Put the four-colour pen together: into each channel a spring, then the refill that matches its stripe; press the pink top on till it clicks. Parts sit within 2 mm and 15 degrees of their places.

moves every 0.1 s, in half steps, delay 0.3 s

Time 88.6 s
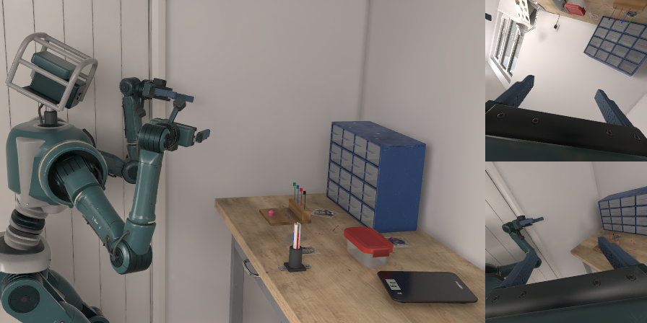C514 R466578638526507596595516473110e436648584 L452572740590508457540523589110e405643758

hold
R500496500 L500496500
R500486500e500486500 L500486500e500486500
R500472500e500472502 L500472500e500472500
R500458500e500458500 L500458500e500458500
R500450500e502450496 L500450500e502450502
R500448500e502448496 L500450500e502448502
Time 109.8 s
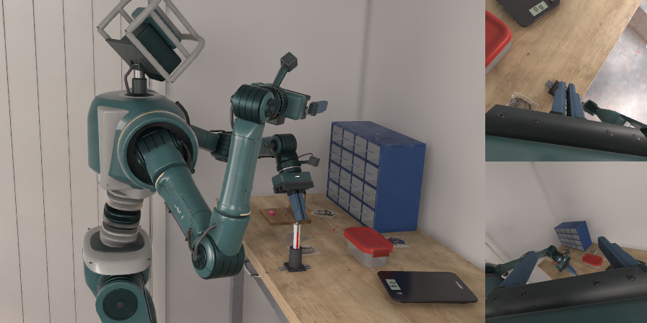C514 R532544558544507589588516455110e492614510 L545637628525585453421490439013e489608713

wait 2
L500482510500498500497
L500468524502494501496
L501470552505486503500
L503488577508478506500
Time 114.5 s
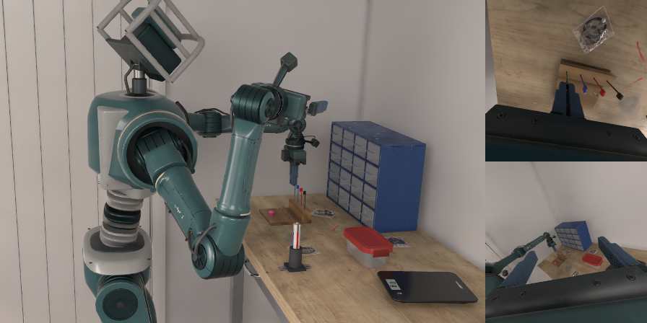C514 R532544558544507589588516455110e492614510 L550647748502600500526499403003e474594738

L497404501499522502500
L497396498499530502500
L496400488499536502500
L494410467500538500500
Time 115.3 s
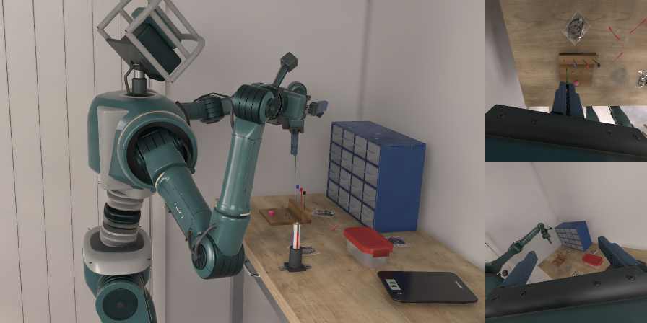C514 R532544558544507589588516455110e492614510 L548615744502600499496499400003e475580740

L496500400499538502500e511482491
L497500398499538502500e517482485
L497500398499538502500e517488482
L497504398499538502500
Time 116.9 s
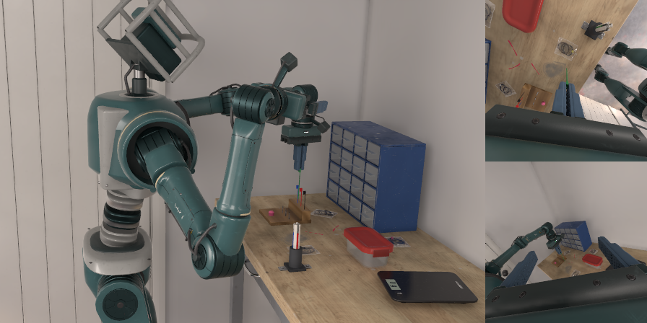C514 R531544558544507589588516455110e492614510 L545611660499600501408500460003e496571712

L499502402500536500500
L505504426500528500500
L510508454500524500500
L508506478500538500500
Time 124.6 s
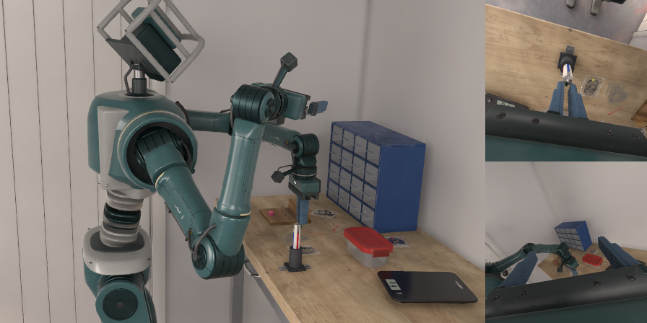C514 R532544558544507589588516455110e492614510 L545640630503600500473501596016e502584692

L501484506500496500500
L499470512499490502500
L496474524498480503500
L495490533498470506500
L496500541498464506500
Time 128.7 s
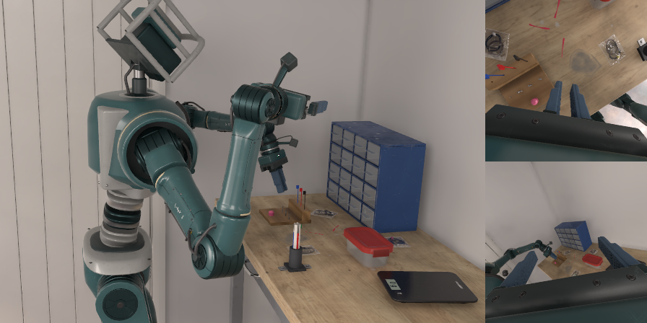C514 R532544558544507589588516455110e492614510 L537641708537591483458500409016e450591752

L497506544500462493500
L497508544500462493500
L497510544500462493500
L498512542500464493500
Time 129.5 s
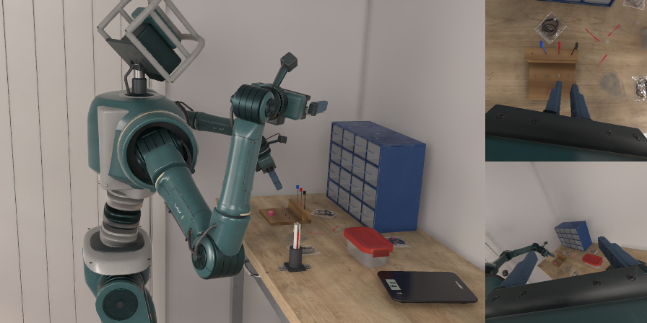C514 R532544558544507589588516455110e492614510 L536644726549587505511500401016e441592755

L510532524505462493500
L511534520505462493500
L511536515505466493500
L512536511503478495500e525516488
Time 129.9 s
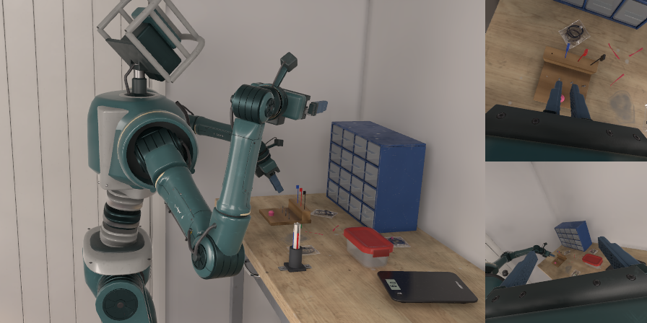C514 R532544558544507589588516455110e492614510 L537650733550584520538500408016e443596753

L512534508501490498500
L508520506500496500500
hold
hold
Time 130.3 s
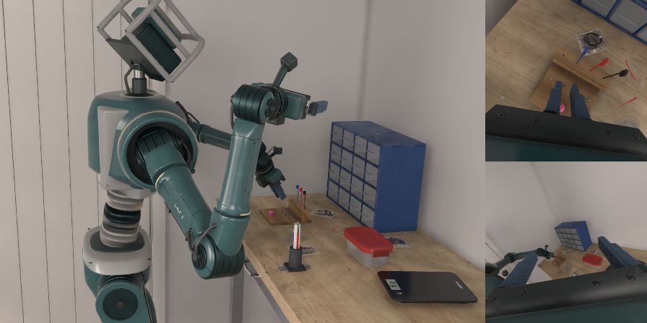C514 R532544558544507589588516455110e492614510 L540657736548582532556500417016e448599751

hold
L497506501
L499514502
L501518503
L505514503
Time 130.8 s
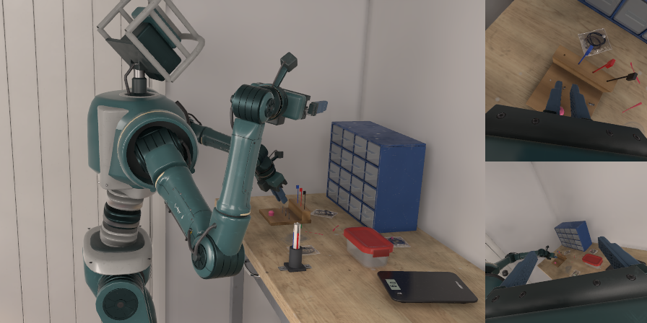C514 R532544558544507589588516455110e492614510 L541659737547582532557500418016e448600751

L507514505
L507514505
L505510503
L503504502
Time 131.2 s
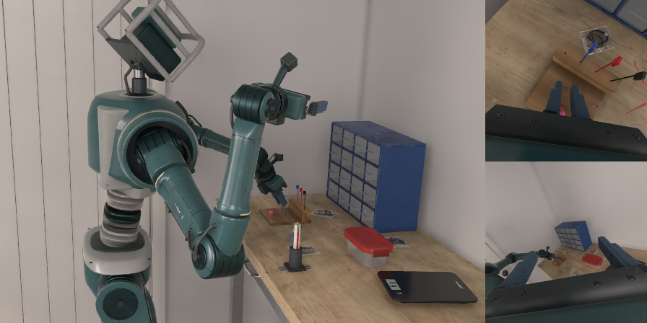C514 R532544558544507589588516455110e492614510 L541662737547582532557500418016e449601750

hold
hold
L500500500501500498484
hold
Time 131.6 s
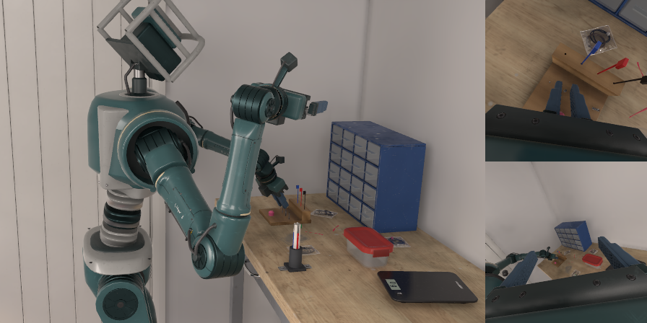C514 R532544558544507589588516455110e492614510 L542664738547582532557500418016e449602750

hold
hold
hold
hold
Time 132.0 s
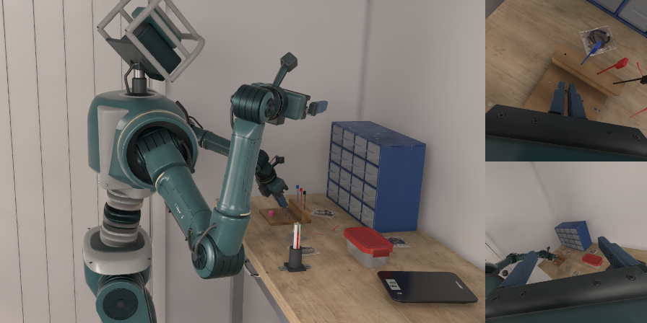C514 R532544558544507589588516455110e492614510 L542664738548582533557500418004e449602750

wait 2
L500478500
L500450500
L503420499500502500500
L502404497499508502500
L502400489499520502500
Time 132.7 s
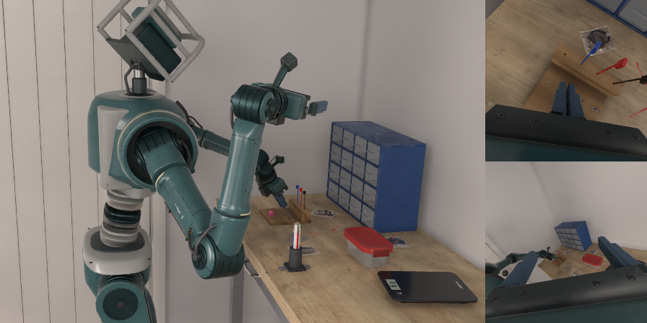C514 R532544558544507589588516455110e492614510 L542661738548582533557500418003e448600750

L502408480499530502500
L501420460500536500500
L500436440500538500500e499474504
L501462421499538502500e513482499
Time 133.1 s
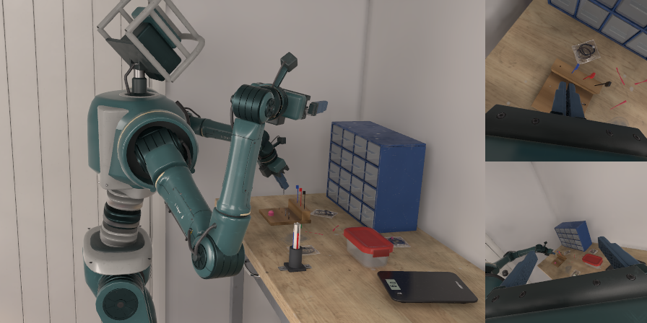C514 R532544558544507589588516455110e492614510 L542642737550582528549500413003e446593753

L502482409499538502500
L499496402499538502500
L499500402500538500500
L499502402498538499500
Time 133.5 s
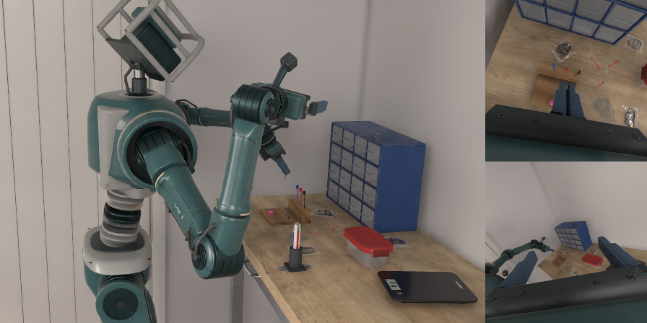C514 R531544558544507589588516455110e492614510 L542630723555582514523501403003e448590753

L499502402497538501500
L499500402499538502500
L498500404500538500500e542500481
L498502401500538500500
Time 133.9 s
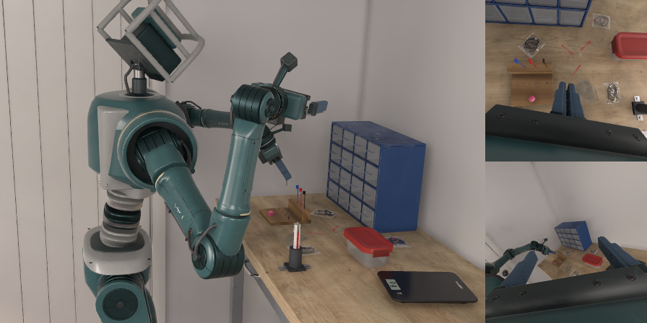C514 R532544558544507589588516455110e492614510 L542630702557582498496500400003e453592751

L499500402500538500500
L498500404499538502500
L498500404499538502500
L496502403500538500500
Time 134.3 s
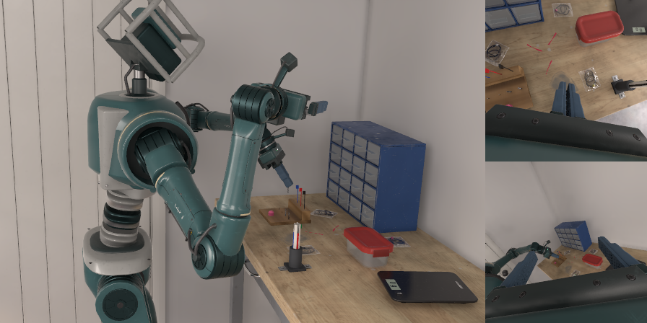C514 R532544558544507589588516455110e492614510 L541630682554582483469501405003e463593746

L496500403498538499500
L496500403498538499500
L498500404500538500500
L497502406500536500500e551496450
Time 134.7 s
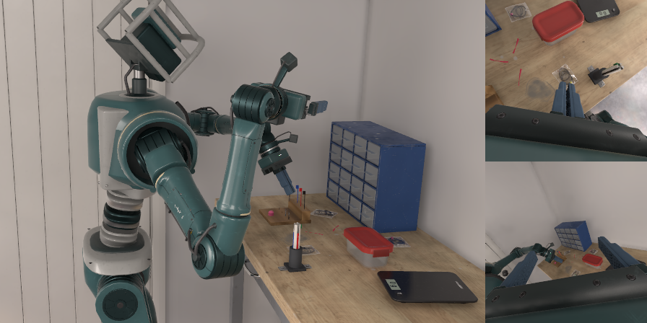C514 R532544558544507589588516455110e492614510 L540630662547583469444501417003e473595739

L496502410500534500500
L497504430500526500500
L498508453500516500500
L500506478
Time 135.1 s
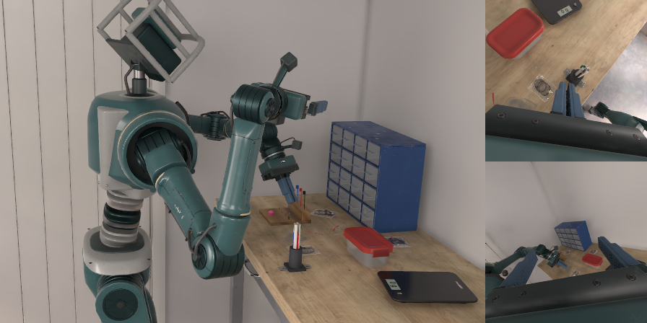C514 R532544558545507589588516455110e492614510 L540630642537583458424501435003e484595729

L500502493
hold
hold
L499504487501500496500
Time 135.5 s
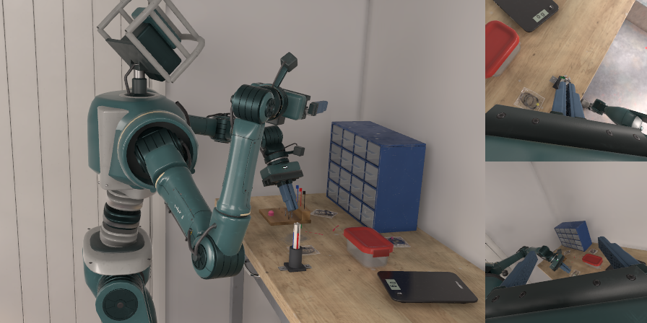C514 R532544558544507589588516455110e492614510 L539631633533583454418501443003e487595724

L497508476502500489500
L497508469503502485500
L499508470503502485500
L499510480501500491500
L500512493
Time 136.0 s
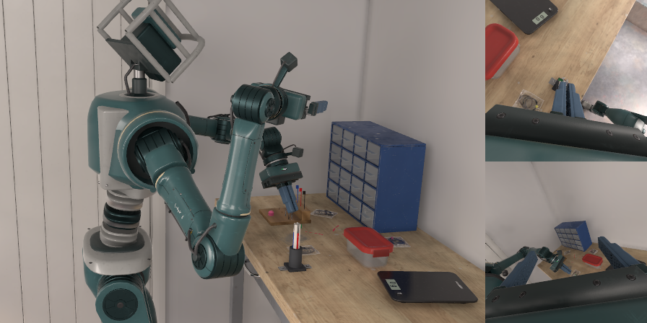C514 R532544558544507589588516455110e492614510 L539632630537581455418505443003e488596722

hold
L501504503
hold
hold
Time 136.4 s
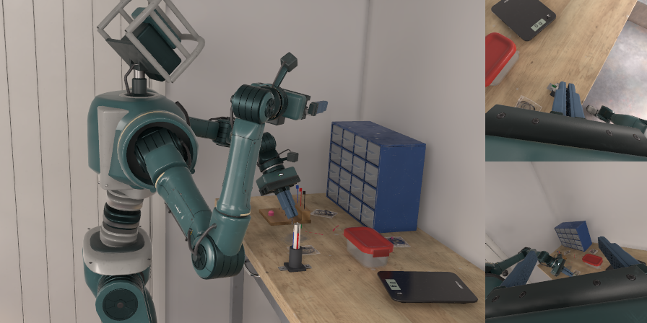C514 R532544558544507589588516455110e492614510 L539634626541580455418510443003e489598720

L504500501
L509502501
L509502501
L506504502
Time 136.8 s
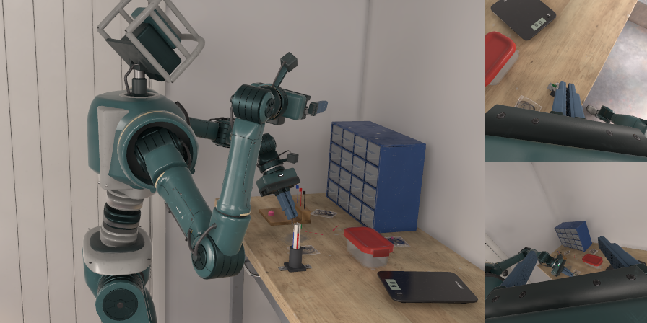C514 R532544558544507589588516455110e492614510 L539635627541580455418510443003e489598721

L504504501
hold
L500500500
hold
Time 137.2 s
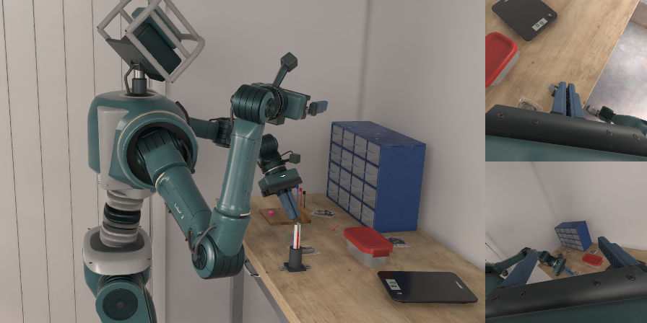C514 R532544558544507589588516455110e492614510 L541635627541580456418510443003e489598720

L500500500501500498509
L502504501
L502508501
L503508502500500500509
hold
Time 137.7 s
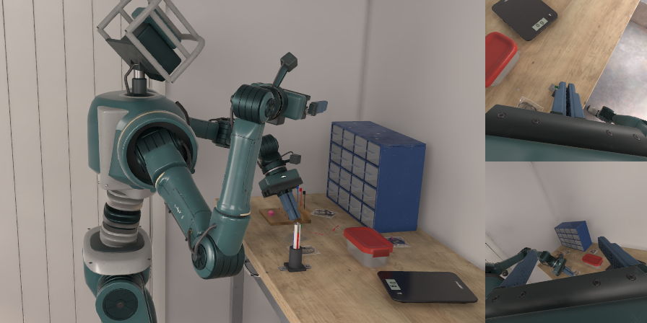C514 R532544558544507589588516455110e492614510 L541636627541580456418511443004e489598720

L502502501
L500502500
hold
hold
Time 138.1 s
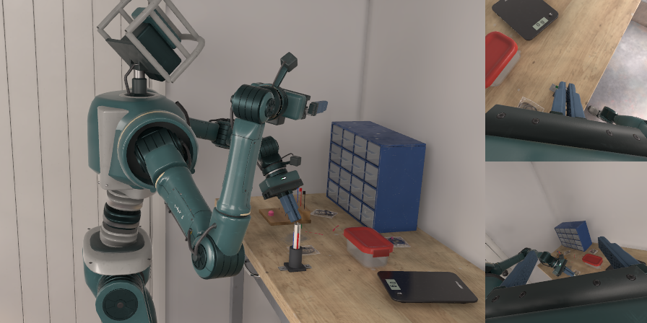C514 R532544558544507589588516455110e492614510 L541637627541580456418511443004e488599720

L500500500500500500516
hold
hold
hold
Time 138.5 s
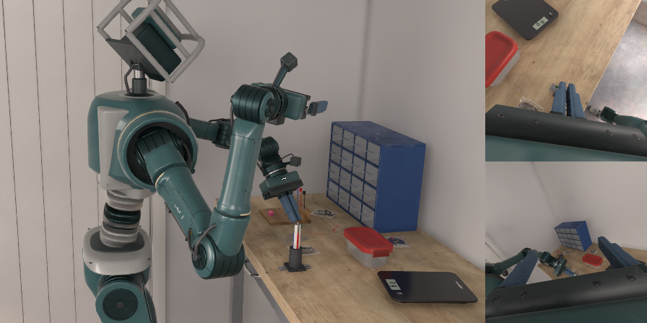C514 R532544558544507589588516455110e492614510 L541637627541580456418511443008e488599720

hold
hold
L500482510499496502497
L502466526499492502500
L504470554499484502497
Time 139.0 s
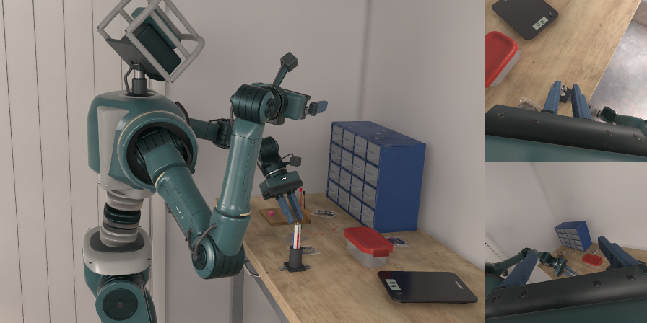C514 R532544558544507589588516455110e492614510 L541637627541580456418511443020e488599720

L503488580499476502500
L506498601499468502500
L505502613499466502500
L508502619499464502500
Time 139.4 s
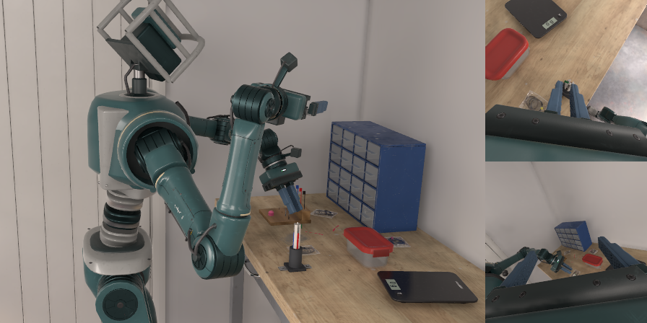C514 R532544558544507589588516455110e492614510 L542632638545580460425509435014e484597727

L508502619496464502500e437490556
L506502618496462502500
L506500618497462501500
L505502620499462502500
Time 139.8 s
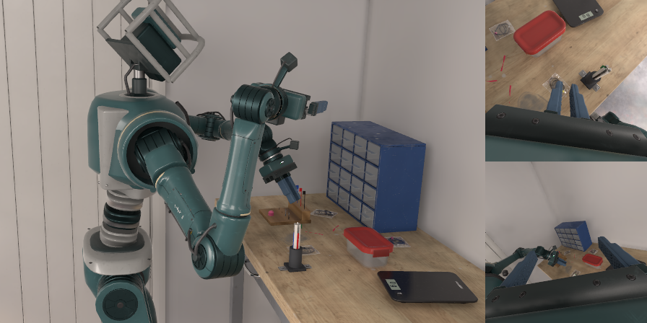C514 R532544558544507589588516455110e492614510 L543632662553580471444507418014e472596739

L507502621499464502500
L505502620497464501500
L506500618497462501500
L505500620497462501500e454484522
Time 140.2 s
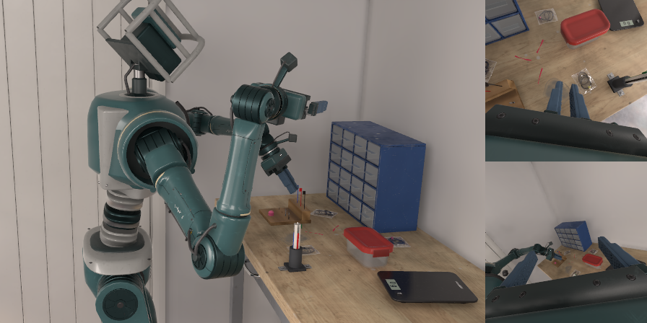C514 R532544558544507589588516455110e492614510 L545633687558580484468505405014e459594748

L507502621497462501500e459484518
L507502621498462499500e464488514
L507506617498464499500
L512516613498464499500
